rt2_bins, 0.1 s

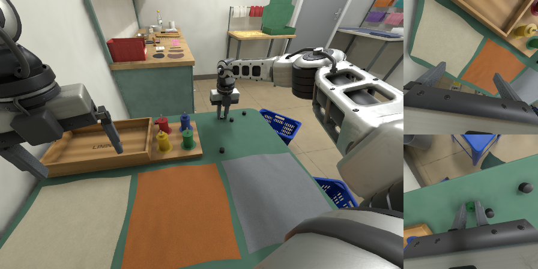R 568 -383 13, 0 0 -100, -34 -94 0, 20. L 370 70 195, 0 0 -100, 0 -100 0, 110. Base. Head -28 42. Camera 114 -39 409, 66 -35 -67, -47 -88 0

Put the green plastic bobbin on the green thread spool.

0 128 128 133 128 128 128 255 128 128 128 128 128 128 0 128 128 128 128 128
